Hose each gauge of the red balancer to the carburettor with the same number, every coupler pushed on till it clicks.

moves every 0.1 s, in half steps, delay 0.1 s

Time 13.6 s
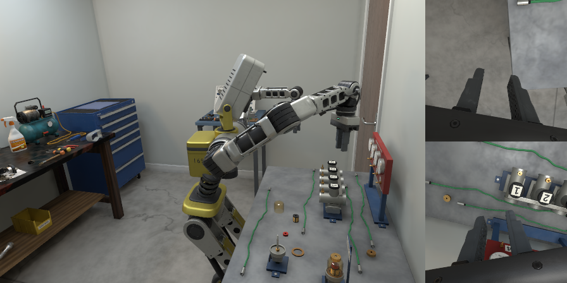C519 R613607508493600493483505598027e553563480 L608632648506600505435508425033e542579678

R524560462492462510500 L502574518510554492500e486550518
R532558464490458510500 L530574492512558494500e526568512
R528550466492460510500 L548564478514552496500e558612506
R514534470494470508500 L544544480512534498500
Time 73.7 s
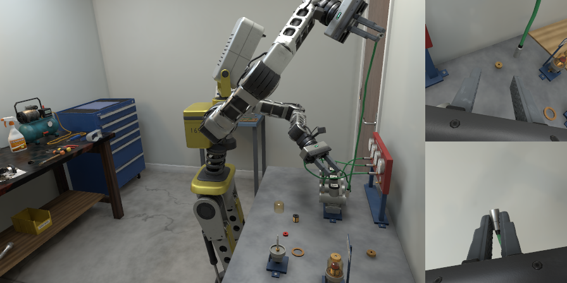C519 R607505449556543429453587515011e533528456 L605625502543550425413500451040e596595614

hold
hold
hold
hold
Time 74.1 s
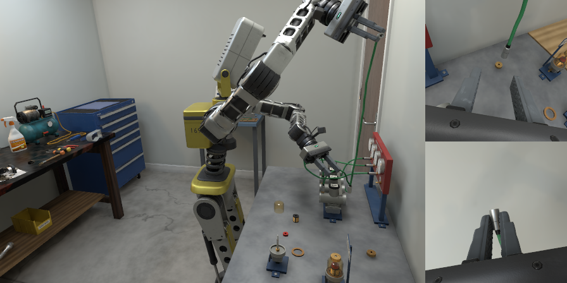C519 R607505449556543429453587515011e533528456 L605625502543550425413500451040e596595614

hold
hold
hold
hold
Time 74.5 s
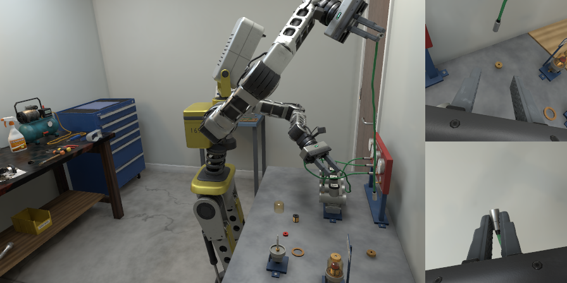C519 R607505449556543429453587515011e533528456 L605625502543550425413500451040e596595614

hold
hold
hold
hold
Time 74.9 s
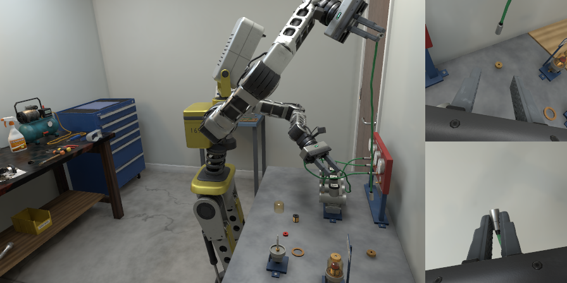C519 R607505449556543429453587515011e533528456 L605625502543550425413500451040e596595614

hold
hold
hold
hold
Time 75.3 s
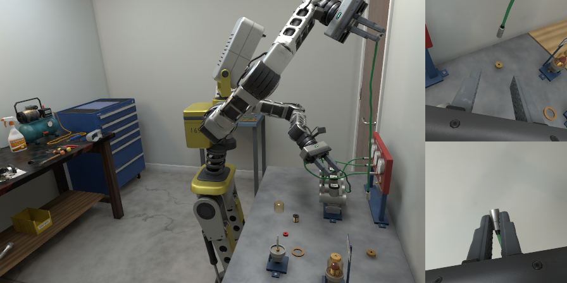C519 R607505449556543429453587515011e533528456 L605625502543550425413500451040e596595614

hold
hold
hold
hold
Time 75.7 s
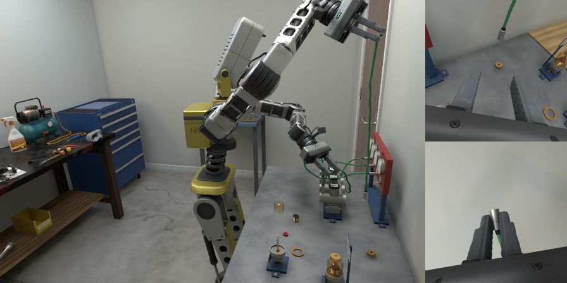C519 R607505449556543429453587515011e533528456 L605625502543550425413500451040e596595614

hold
hold
hold
hold
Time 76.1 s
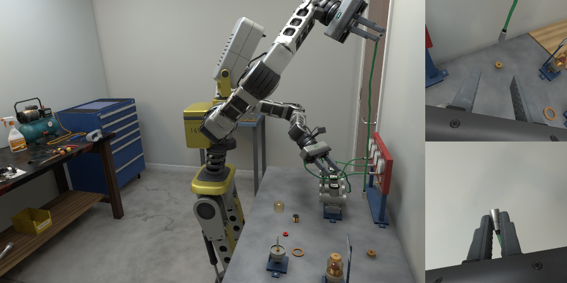C519 R607505449556543429453587515011e533528456 L605625502543550425413500451040e596595614

hold
hold
hold
hold
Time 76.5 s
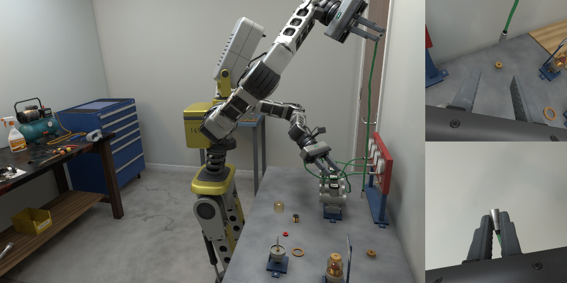C519 R607505449556543429453587515011e533528456 L605625502543550425413500451040e596595614

hold
hold
hold
hold
